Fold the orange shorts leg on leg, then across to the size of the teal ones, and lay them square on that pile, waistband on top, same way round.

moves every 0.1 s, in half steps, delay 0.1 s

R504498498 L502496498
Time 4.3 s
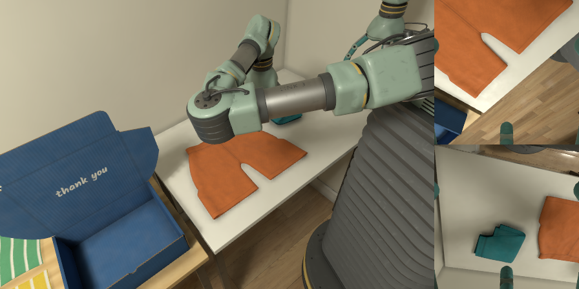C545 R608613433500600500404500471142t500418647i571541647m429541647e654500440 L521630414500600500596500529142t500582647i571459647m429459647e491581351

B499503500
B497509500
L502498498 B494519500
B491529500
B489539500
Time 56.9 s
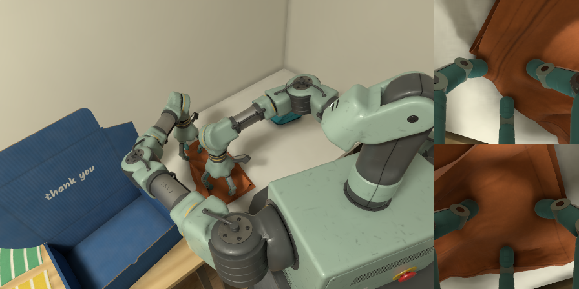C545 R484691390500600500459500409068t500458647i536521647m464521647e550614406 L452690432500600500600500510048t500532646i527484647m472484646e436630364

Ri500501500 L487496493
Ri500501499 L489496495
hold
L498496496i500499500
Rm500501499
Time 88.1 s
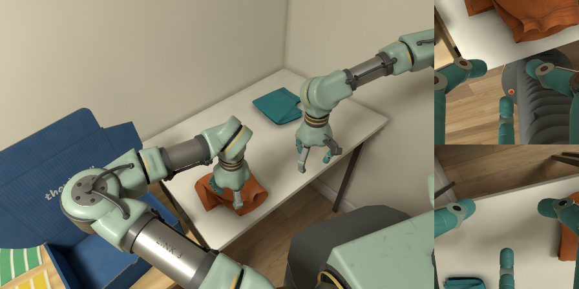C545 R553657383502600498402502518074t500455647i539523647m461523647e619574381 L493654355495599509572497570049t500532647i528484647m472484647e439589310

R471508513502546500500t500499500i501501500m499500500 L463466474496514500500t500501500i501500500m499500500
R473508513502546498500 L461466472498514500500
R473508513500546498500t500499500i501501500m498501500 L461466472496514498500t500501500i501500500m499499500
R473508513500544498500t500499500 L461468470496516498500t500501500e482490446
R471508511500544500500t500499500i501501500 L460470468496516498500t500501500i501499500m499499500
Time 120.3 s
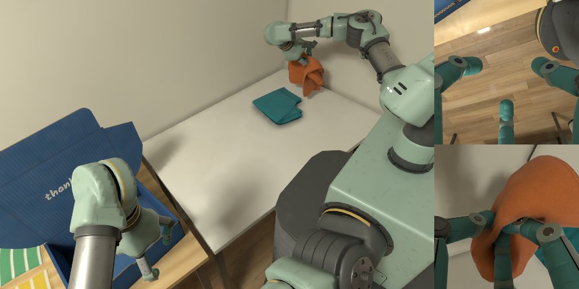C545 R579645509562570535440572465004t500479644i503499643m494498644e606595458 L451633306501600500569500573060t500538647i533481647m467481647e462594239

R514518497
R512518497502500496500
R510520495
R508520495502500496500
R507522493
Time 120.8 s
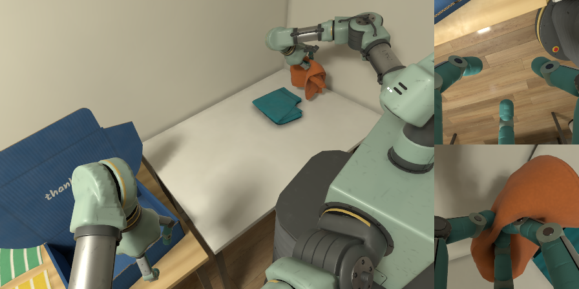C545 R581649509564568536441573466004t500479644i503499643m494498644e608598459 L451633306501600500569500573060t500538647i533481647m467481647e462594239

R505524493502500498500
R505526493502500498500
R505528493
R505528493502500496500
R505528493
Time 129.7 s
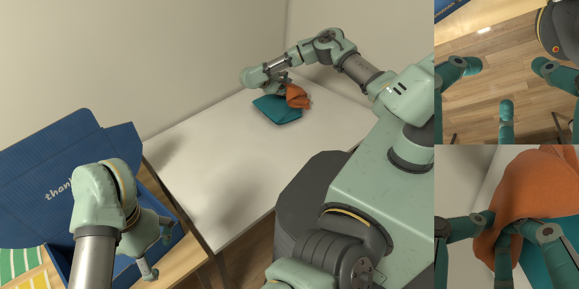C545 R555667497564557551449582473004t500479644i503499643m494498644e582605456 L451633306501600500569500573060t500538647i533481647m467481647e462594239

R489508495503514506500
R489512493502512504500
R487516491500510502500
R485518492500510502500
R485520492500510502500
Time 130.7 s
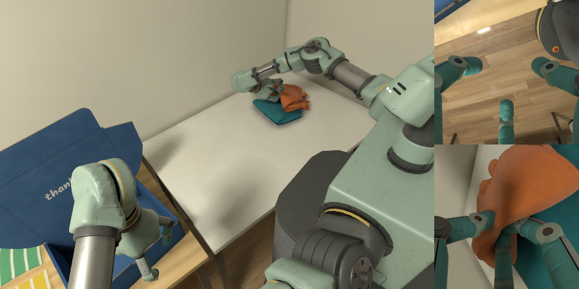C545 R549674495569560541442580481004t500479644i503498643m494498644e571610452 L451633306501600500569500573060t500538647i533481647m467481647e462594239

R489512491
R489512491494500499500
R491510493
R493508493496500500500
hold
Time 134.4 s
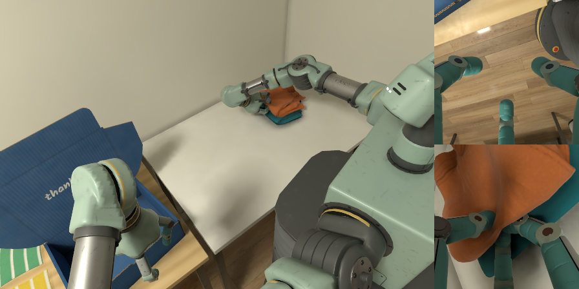C545 R536686489564562545449578464004t500479644i503499643m494498644e561621447 L451633306501600500569500573060t500538647i533481647m467481647e462594239

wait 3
R502498498500498500500
R502498496500496500500
R500498496500494500500
R499496494500492500500
R499496494500490500500
R501496494500490500500
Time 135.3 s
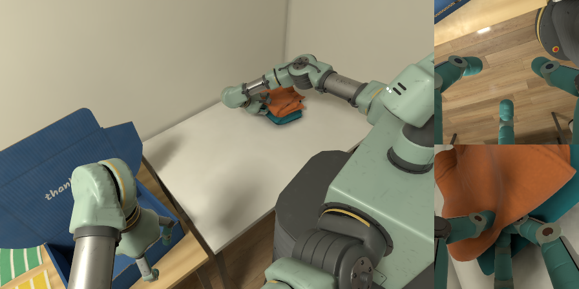C545 R535686489563562547450578463004t500479644i503499643m494498644e562621447 L451633306501600500569500573060t500538647i533481647m467481647e462594239

R501496494500490500500
R501498494500490500500
R499498492500488500500
R499498492500488500500
R499498492500488500500
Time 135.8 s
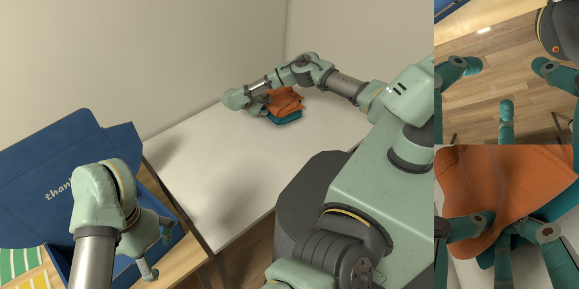C545 R535686487559562552453578459004t500479644i503499643m494498644e564620448 L451633306501600500569500573060t500538647i533481647m467481647e462594239

R499498492500490500500
R499498492500490500500
R499498494500492500500
R501498494500492500500t500524486
R501498494500494500500
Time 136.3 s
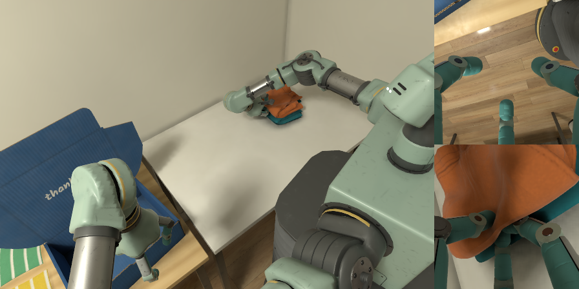C545 R534686486555562556457579456004t500479644i503499643m494498644e565619449 L451633306501600500569500573060t500538647i533481647m467481647e462594239

hold
R502498498
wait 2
R504498500t500522488i471486473m532486471
R506498499t500514495i487495489m516495488
Rt500501501i510508501m493508500
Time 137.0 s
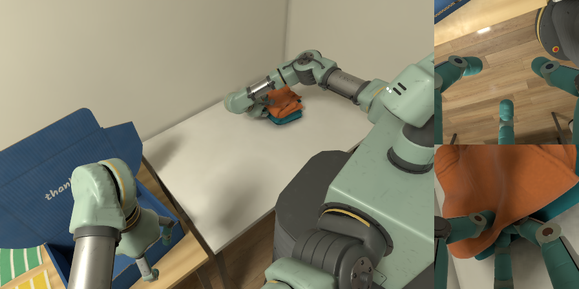C545 R534686486554562557458579455004t500479644i503499643m493498644e566619449 L451633306501600500569500573060t500538647i533481647m467481647e462594239

R508496497t500499503i516512503m487511502
R506494497t500492503i523514503m481515502
Rt500496502i519511503m485512502
R500496496t500493500i520511501m484512500
R497498494t500497500i515509501m488509501
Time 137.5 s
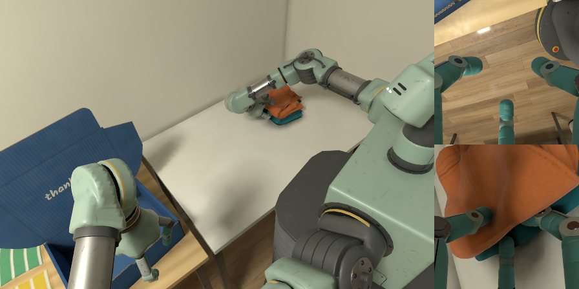C545 R535685485554562557458579455035t500474647i522513646m478513646e566618450 L451633306501600500569500573060t500538647i533481647m467481647e462594239

R491498489t500497500i513508501m489507501
R488498485t500498500i511507501m492505501
R484496480498500502500i508505501
R481494476496500504500t500498500i505504501m498501501
R477488472495500507500t500498500m500499501
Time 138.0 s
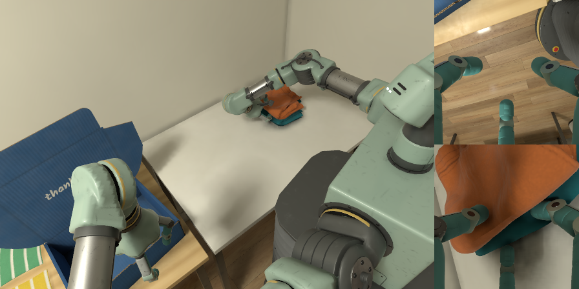C545 R532685483554562557458578455056t500470647i534518646m466521646e564618449 L451633306501600500569500573060t500538647i533481647m467481647e462594239

R475484470493500507500t500497500i502503501m503497500
R475474468489500511500i500502501m505496500
R475466468485500514500t500496500i498500501m503498500
R474454466482500518500i496498500m501499500
R477444468480500520500t500496500i498498500m498501500e517468508
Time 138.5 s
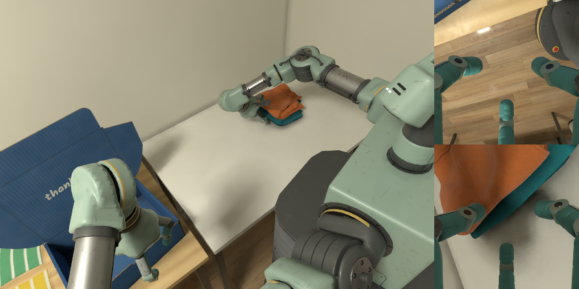C545 R526681477549570552452572449058t500465647i535520647m469518647e562614448 L451633306501600500569500573060t500538647i533481647m467481647e462594239

R481432468476500523500
R485426469474500523500
R489426475476500521500
R492434479480500518500
R497454486
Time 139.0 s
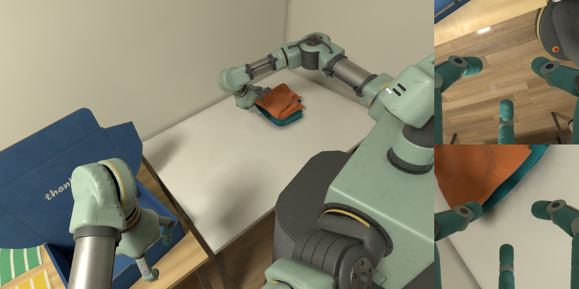C545 R521668470538584540443555439060t500462647i533519647m467519647e568605450 L451633306501600500569500573060t500538647i533481647m467481647e462594240

R499476492493500507500
R502492498
hold
R504498502
hold
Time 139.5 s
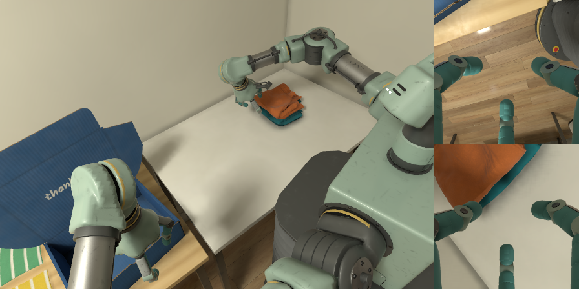C545 R521664469534587536441549436060t500462647i533519647m467519647e570601451 L451633306501600500569500573060t500538647i533481647m467481647e462594240

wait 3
R504498502
hold
hold
R511492491498500502500t500499500
R518486480496500504500t500498500i501501500m498501500
R525480471493500507500
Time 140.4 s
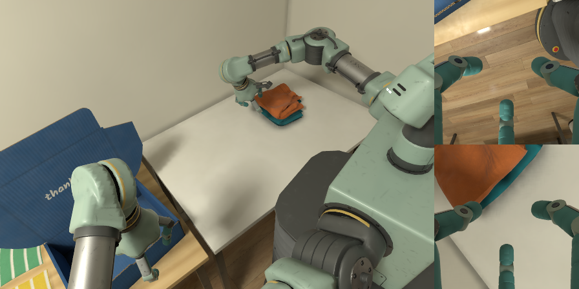C545 R521664469534587536441549436060t500462647i533519647m467519647e571601451 L451633306501600500569500573060t500538647i533481647m467481647e462594240

R529476467491500509500t500498500i502502500m498501500
R532474462491500509500
R534472458489502509500t500497500i503501500m498501500
R537470454489500509500
R539470454487500511500t500497500i503501500m497502500
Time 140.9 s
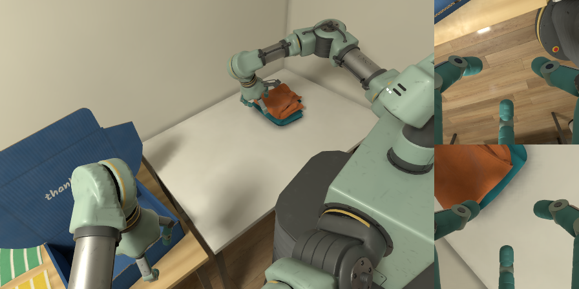C545 R526660462529591531438542434065t500459647i535521647m465520647e579596453 L451633306501600500569500573060t500538647i533481647m467481647e462594239

R541468451487500511500
R543466449487500511500t500497500i503502500m497502500
R543466447485500512500
R545464445485500514500t500497500i503502500m497502500
R545466445485502514500e555490508
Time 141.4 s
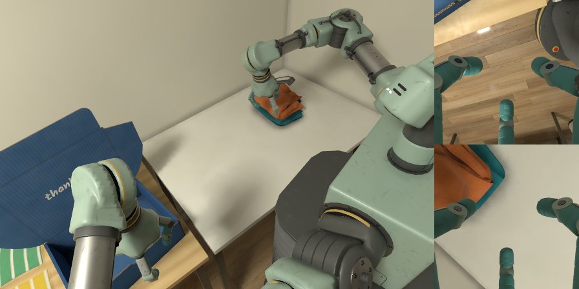C545 R534654451521595523435531431073t500455647i539522647m462522647e590591455 L451633306501600500569500573060t500538647i533481647m467481647e462594240

R545464445485502514500t500497500i503502500m497502500
R545466447485500512500
R545466447485500512500t500497500i502502500m497501500
R543466449487500511500m498501500
R541468449487500511500t500497500i502501500m498501500
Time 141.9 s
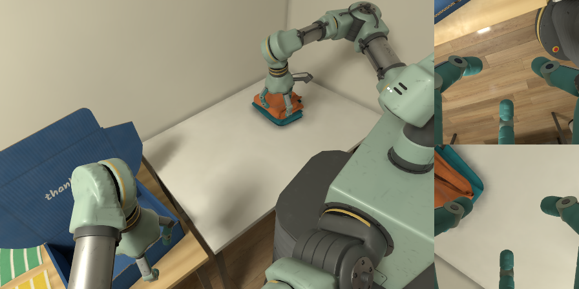C545 R542647440512598513433518428081t500452647i542524647m458524647e602588456 L451633306501600500569500573060t500538647i533481647m467481647e462594239

R539468454487500511500m498501500
R538472456487500509500t500498500i502501500m498501500
R536472458489500509500
R532476460491500507500t500498500i502501500m498501500
R528478465491500507500
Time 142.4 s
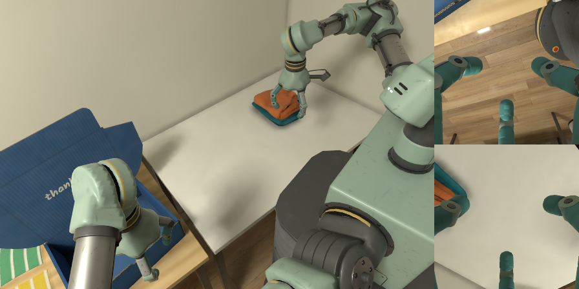C545 R550641430504600504432506427086t500449647i544526647m456526647e612586455 L451633306501600500569500573060t500538647i533481647m467481647e462594240

R525480471493500507500
R518486480
hold
R504496498498500500500
R502498500
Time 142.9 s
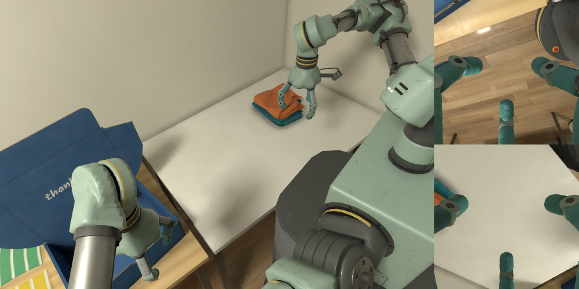C545 R554638424500600500431500427089t500447647i545526647m454526647e617585455 L451633306501600500569500573060t500538647i533481647m467481647e462594240

hold
hold
hold
hold
hold
